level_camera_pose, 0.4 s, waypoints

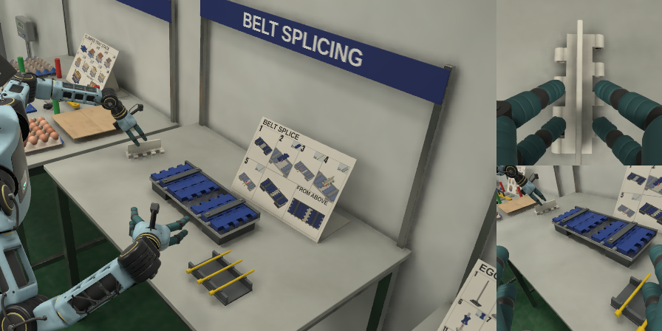R -175 740 994, 2 26 97, 99 11 -5, 112, tips 19 -66 131, 19 66 131, -19 66 131, -19 -66 131. L -390 928 1810, 43 87 25, 51 0 -86, 23, tips 18 20 131, 19 -20 131, -19 -20 131, -19 20 131. Base. Camera 1003, 3 49 87, 100 -6 0
R456685499502526597599511495112t500500500i500500500m500500500r500500500 L402732702543587525551500414023t500500500i500500500m500500500r500500500 B500500500

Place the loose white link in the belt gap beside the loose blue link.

L407740705543587524551500414023t500501499r500501500
